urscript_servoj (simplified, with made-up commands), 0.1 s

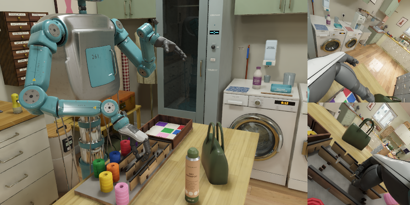R joints 17 38 -36 96 11 -52 43, 489 -267 52, 9 0 -100, 100 -2 9, 13, tips 15 33 124, 21 61 126, 4 61 126. L joints 32 22 -23 143 7 -110 124, 464 165 394, 67 -59 -45, -48 -81 35, 96, tips 15 12 123, 21 -106 124, 4 -106 125. Torso joints 410. Base. Camera 922 -1004 551, -43 85 -31, 90 44 -2
right: servoj([0.3037, 0.6551, -0.6307, 1.6731, 0.1916, -0.9110, 0.7589])
right: rq_move(220)
right: set_thumb([0.015, 0.033, 0.124])
right: set_index([0.021, 0.061, 0.126])
right: set_middle([0.004, 0.061, 0.126])
left: servoj([0.5529, 0.3791, -0.4071, 2.5009, 0.1194, -1.9184, 2.1704])
left: rq_move(0)
left: set_thumb([0.015, 0.012, 0.123])
left: set_index([0.021, -0.106, 0.124])
left: set_middle([0.004, -0.106, 0.125])
set_torso([0.410])
set_base([0.000, 0.000, 0.0000])

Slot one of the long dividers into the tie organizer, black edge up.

right: servoj([0.3036, 0.6551, -0.6305, 1.6740, 0.1915, -0.9109, 0.7590])
right: rq_move(235)
right: set_thumb([0.015, 0.038, 0.124])
right: set_index([0.021, 0.055, 0.126])
right: set_middle([0.004, 0.056, 0.126])
set_base([0.000, 0.000, -0.0001])
